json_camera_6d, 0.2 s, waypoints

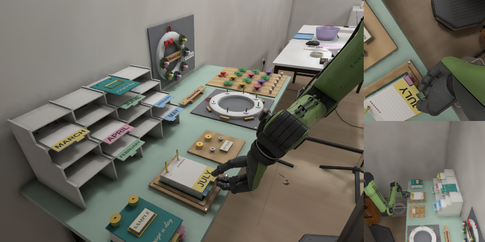R 100 151 622, -87 30 39, 46 77 43, 16, tips 15 31 124, 23 63 125, 7 62 125, -10 40 66. Base. Camera 518, -5 -85 -53
{"arm": {"position": [0.100, 0.151, 0.622], "rotation": [0.168, -0.557, 0.813, 0.464, 0.773, 0.433], "gripper": 0.016, "thumb": [0.015, 0.031, 0.124], "index": [0.023, 0.063, 0.125], "middle": [0.007, 0.062, 0.125], "ring": [-0.010, 0.040, 0.066]}, "base": [0.000, 0.000, 0.000]}

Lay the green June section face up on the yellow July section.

{"arm": {"position": [0.100, 0.125, 0.599], "rotation": [0.177, -0.560, 0.809, 0.451, 0.777, 0.439], "gripper": 0.017, "thumb": [0.015, 0.030, 0.124], "index": [0.023, 0.063, 0.125], "middle": [0.007, 0.063, 0.125], "ring": [-0.010, 0.040, 0.065]}, "base": [0.000, 0.000, 0.000]}
